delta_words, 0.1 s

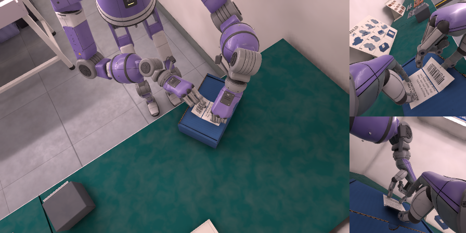R 13 722 342, 57 68 -47, 47 -73 -49, 27, tips 17 17 124, 15 74 125, 7 44 69, -10 40 64. L 80 740 305, 1 100 1, 52 -1 86, 18, tips 15 -24 124, 16 -69 125, 6 -44 74, -10 -40 66. Base. Camera 830, -10 92 38, 99 10 0

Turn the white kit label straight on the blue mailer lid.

R left 20 up 6 near 34 tipaway 4 ccw 3 tipleft 7 open 7t498493499i500501500m500500505r500499501 L right 7 up 9 near 4 tipaway 1 tipright 1 open 3t500500500i498494501m500500500r500500500 B500500500
